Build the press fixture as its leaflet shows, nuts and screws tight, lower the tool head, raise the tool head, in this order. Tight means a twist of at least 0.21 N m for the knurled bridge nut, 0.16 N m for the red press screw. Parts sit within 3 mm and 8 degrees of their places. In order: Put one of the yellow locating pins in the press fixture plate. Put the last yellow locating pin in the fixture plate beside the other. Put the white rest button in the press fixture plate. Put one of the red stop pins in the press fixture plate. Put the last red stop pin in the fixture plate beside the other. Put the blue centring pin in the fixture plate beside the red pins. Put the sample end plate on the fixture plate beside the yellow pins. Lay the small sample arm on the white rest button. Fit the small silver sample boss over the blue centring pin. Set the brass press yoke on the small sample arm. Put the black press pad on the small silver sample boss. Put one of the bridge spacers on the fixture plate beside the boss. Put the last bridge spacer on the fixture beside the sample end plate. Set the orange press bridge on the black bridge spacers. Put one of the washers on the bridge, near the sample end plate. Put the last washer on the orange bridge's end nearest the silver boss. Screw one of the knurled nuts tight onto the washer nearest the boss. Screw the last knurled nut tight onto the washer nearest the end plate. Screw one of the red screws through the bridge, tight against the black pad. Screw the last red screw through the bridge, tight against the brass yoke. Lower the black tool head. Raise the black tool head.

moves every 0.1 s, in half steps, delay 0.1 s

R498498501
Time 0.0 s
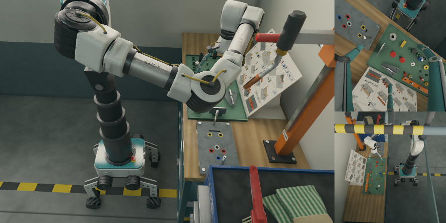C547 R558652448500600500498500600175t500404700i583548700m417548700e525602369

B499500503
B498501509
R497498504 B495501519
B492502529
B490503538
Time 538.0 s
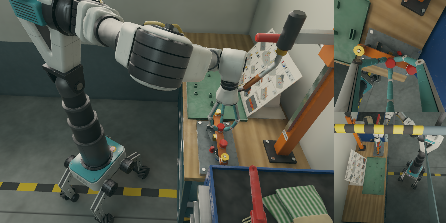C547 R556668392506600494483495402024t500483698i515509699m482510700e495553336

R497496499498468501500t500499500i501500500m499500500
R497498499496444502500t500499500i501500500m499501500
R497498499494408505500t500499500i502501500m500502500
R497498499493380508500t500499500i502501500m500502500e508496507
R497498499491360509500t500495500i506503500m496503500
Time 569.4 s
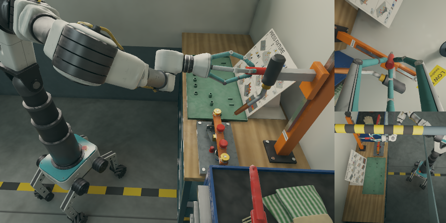C547 R572615406600507496507400499019t500484697i512508699m486509699e461558345

R498630501
R498632501
R498628501
R498620501
R498606501
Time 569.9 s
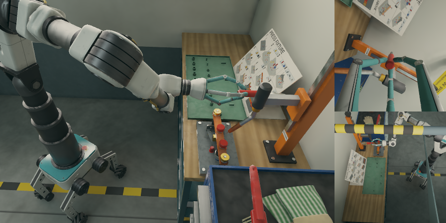C547 R572640406600507496507400499019t500484697i512508699m486509699e472567355

R498590501
R498572501499500503500
R498554501
R498536501
R498520501
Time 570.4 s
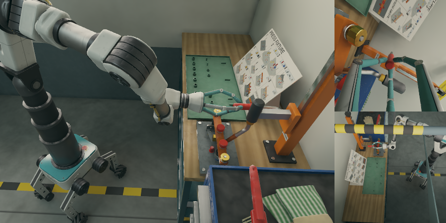C547 R572654406600507496507400499019t500484697i512508699m486509699e477574362

hold
Rt500531487i457474474m546471471
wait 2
R498494501
R498478501
R498454501
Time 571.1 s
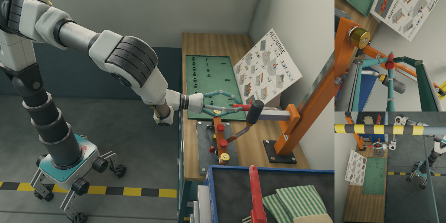C547 R572654406600508496508400499019t500484697i512508699m486509699e477574362

R498428501t500529489i461477478m543474475
R496400502t500523492i471485486m535482483
R496384502t500527490i467483483m539480480
R498372501t500532487i463481479m543478476e451454444
R496368502t500536485i459478476m546476472e446458442
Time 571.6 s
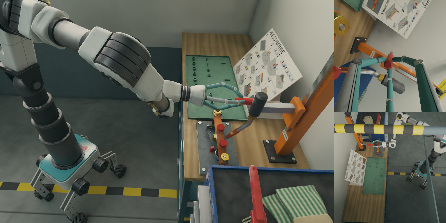C547 R572640406599509496509400499019t500481698i512506698m486506698e470565353

R496364500t500533487i462480479m543477475e446460448
R496366500t500534487i461480478m544476474
R496364500t500527491i469484485m537481481
R496366500t500525492i472486487m534482483
R496364500
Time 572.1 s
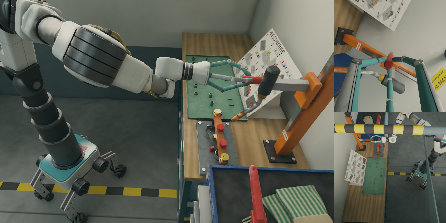C547 R572613406599509496509400499019t500481698i512506698m486506698e459556343

R496366500
R496372500
R496382500
R496398500
R496414500
